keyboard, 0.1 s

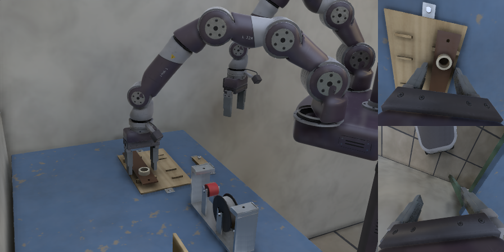R 179 444 1309, 0 100 0, -56 0 -83, 94. L -126 521 985, -1 100 0, -91 -1 -41, 65. Base. Camera 550, 1 37 93, 100 -3 0

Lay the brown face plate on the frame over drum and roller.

L> a1 f1 w1
